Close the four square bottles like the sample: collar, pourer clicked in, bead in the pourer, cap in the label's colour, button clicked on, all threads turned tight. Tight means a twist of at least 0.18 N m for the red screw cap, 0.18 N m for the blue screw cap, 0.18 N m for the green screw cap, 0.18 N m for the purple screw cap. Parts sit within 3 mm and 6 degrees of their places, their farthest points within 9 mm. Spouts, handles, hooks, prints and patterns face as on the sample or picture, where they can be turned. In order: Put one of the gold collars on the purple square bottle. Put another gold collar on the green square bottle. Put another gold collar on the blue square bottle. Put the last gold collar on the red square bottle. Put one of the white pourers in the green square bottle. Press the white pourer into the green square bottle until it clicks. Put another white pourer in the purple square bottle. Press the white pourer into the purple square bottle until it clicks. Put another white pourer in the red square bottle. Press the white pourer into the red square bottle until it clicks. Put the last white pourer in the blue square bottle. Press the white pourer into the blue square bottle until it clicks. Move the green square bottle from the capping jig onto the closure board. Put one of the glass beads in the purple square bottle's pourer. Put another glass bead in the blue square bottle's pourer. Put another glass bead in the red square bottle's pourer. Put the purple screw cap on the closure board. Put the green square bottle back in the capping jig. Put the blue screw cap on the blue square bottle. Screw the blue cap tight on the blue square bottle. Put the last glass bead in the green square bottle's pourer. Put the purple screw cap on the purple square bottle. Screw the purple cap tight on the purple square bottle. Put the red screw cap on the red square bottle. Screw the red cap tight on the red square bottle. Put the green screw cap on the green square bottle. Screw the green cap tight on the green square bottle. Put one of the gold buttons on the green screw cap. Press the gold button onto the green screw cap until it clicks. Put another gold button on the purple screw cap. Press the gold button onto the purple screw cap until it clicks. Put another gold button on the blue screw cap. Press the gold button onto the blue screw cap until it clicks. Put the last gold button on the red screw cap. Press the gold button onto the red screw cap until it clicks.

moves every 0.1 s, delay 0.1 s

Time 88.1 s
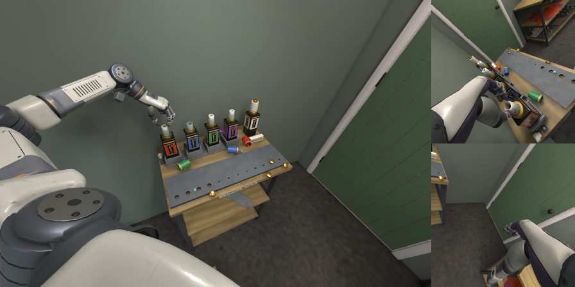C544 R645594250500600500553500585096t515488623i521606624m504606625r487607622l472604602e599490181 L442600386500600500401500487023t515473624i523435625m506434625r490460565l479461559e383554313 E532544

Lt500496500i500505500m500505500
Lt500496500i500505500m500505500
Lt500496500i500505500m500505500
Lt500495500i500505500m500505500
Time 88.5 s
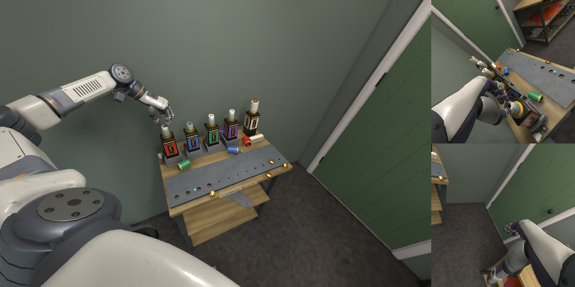C544 R645594250500600500553500585096t515488623i521606624m504606625r487607622l472604602e599490181 L442600386500600500401500487012t515467624i524441626m506440625r490460566l479461559e384554313 E532544

Lt500495500i500505500m500505500
Lt500495500i500506500m500506500
Lt500495500i500505500m500505500
L500504500t500495500
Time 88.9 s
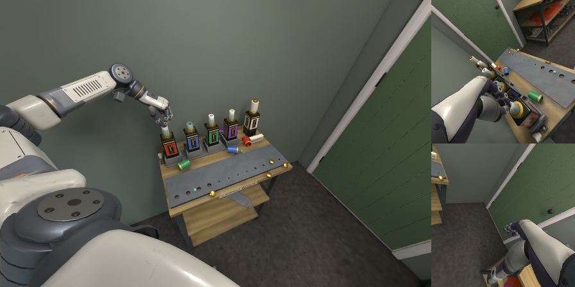C544 R645594250500600500553500585096t515488623i521606624m504606625r487607622l472604602e599490181 L442600386500600500401500487000t515461625i524447626m507447626r490460566l479461559e384554313 E532544

L500511500t500496499i499504499m500503499
L500515500t501488496i498507498m499506497r500500498l500500498
L500519500500500501500t502480492i497510496m499510495r500500497l501500497
L500522501t503475488i497512494m499511493r500500497
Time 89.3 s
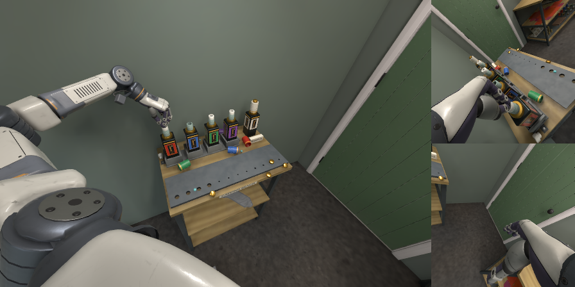C544 R645594250500600500553500585096t515488623i521606624m504606625r487607622l472604602e598490182 L442602386500600501401501486000t515458624i523451625m506451625r490460565l478461558e383554314 E532544

L501525502i497510495m499510494r500500497l501499497
L501527503t505473487i497511494m499512493r500500497
Lt505473487i496512494m500512493r500500497l500500498
L502522503t505472486r500500497l500500498
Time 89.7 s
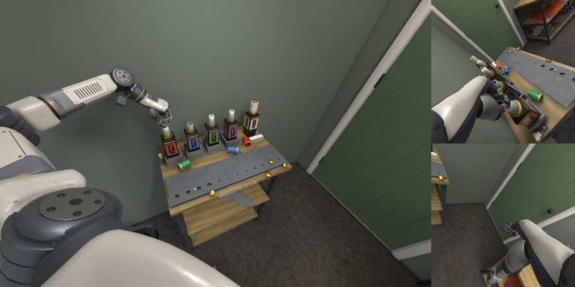C544 R645594250500600500553500585096t515488623i521606624m504606625r487607622l472604602e599490183 L442602387500600502401500485000t515456623i525453624m507452624r490460561l479460555e383554314 E532544

L503514502i494509495l500500498
L503506502t502479491i495506497m498509495r500499498l500499498
L502500502t504473486i495510495m498512493
L501498502i497512494r500499498l500499499
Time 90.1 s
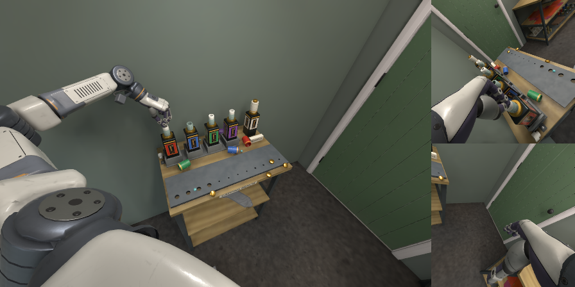C544 R645594250500600500553500585096t515488623i521606624m504606625r487607622l472604602e599490181 L442601386499600500401499486000t513454623i522452624m503452624r490459558l479460552e384554313 E532544

L501497501l500499499
Lt504478489i497513494m499511493r499499499l500499499
Lt503476487m498512493r499498499
Lt502482491i495508496m498509494
